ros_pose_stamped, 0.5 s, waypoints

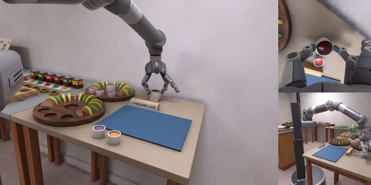R 508 -663 59, 9 -16 -98, -33 -94 12, 53, tips 0 -40 176, 30 116 164, 0 37 178, -30 116 164. Base. Camera -326 -196 333, 88 -38 -29, -38 -92 7
pose: {position: {x: 0.5083, y: -0.6626, z: 0.0592}, orientation: {x: 0.982, y: -0.165, z: 0.057, w: 0.071}}
gripper: {position: 0.0530}
thumb: {thumb_x: 0.0000, thumb_y: -0.0396, thumb_z: 0.1761}
index: {index_x: 0.0303, index_y: 0.1165, index_z: 0.1636}
middle: {middle_x: 0.0000, middle_y: 0.0367, middle_z: 0.1782}
ring: {ring_x: -0.0303, ring_y: 0.1162, ring_z: 0.1639}
base: {forward: 0.0000, left: 0.0000, turn_left: 0.000}

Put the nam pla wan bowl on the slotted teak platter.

pose: {position: {x: 0.5030, y: -0.6170, z: 0.1219}, orientation: {x: 0.981, y: -0.169, z: 0.058, w: 0.072}}
gripper: {position: 0.0383}
thumb: {thumb_x: 0.0000, thumb_y: -0.0343, thumb_z: 0.1752}
index: {index_x: 0.0303, index_y: 0.1041, index_z: 0.1717}
middle: {middle_x: 0.0000, middle_y: 0.0295, middle_z: 0.1768}
ring: {ring_x: -0.0303, ring_y: 0.1059, ring_z: 0.1711}
